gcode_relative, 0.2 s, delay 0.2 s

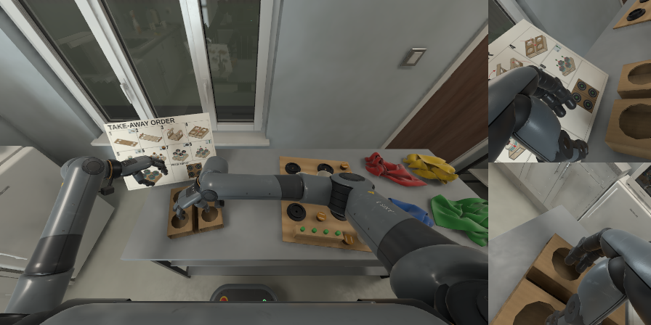R 388 183 82, 0 0 -100, -22 98 0, 71, tips 17 3 124, 28 90 125, 6 90 124, -13 40 67. L 508 342 134, 13 -21 -97, -77 60 -23, 44, tips 17 -17 124, 26 -77 124, 6 -77 124, -15 -77 121. Base. Head 0 49. Camera 128 0 654, 66 0 -75, 0 -100 0

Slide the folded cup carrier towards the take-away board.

T1 G91 G1 X-2.0 Y4.1 Z-17.1 A0.0 B0.0 C0.0 S71.3
T2 G91 G1 X0.0 Y0.0 Z0.0 A0.0 B0.0 C0.0 S43.8
